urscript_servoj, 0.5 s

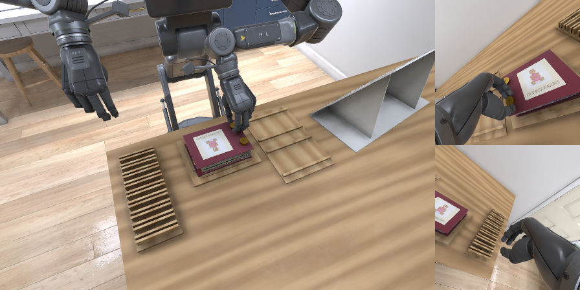R joints 95 75 -95 128 -121 67 -120, 421 -290 197, 0 0 -100, 100 1 0, 10, tips 15 34 124, 24 59 125, 7 59 125, -10 40 66, -22 39 60. L joints 66 18 -90 108 28 -98 100, 433 15 61, 2 1 -100, -97 -23 -2, 20, tips 15 -29 125, 23 -64 125, 7 -64 126, -10 -40 66, -21 -39 60. Torso joints 324. Base. Camera 863 -176 556, -59 19 -79, 31 95 0
servoj([1.6571, 1.3098, -1.6541, 2.2409, -2.1153, 1.1750, -2.1030]) # right
rq_move(228) # right
set_thumb([0.015, 0.034, 0.124]) # right
set_index([0.024, 0.059, 0.125]) # right
set_middle([0.007, 0.059, 0.125]) # right
set_ring([-0.010, 0.040, 0.066]) # right
set_little([-0.022, 0.039, 0.060]) # right
servoj([1.1604, 0.3227, -1.5707, 1.8882, 0.4884, -1.7103, 1.7512]) # left
rq_move(201) # left
set_thumb([0.015, -0.029, 0.125]) # left
set_index([0.023, -0.064, 0.125]) # left
set_middle([0.007, -0.064, 0.126]) # left
set_ring([-0.010, -0.040, 0.066]) # left
set_little([-0.021, -0.039, 0.060]) # left
set_torso([0.324])
set_base([0.000, 0.000, 0.0000])

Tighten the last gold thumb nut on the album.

servoj([1.6554, 1.3103, -1.6551, 2.2397, -2.1166, 1.1721, -2.1036]) # right
rq_move(229) # right
set_thumb([0.016, 0.034, 0.125]) # right
set_middle([0.007, 0.060, 0.125]) # right
set_little([-0.021, 0.039, 0.059]) # right
servoj([1.3111, 0.5756, -1.7057, 1.9278, 0.7277, -0.9273, 0.9223]) # left
rq_move(255) # left
set_thumb([0.018, -0.059, 0.113]) # left
set_index([0.022, -0.052, 0.121]) # left
set_middle([0.005, -0.050, 0.120]) # left
set_ring([-0.010, -0.040, 0.063]) # left
set_little([-0.021, -0.039, 0.057]) # left
set_base([0.000, 0.000, 0.0002])
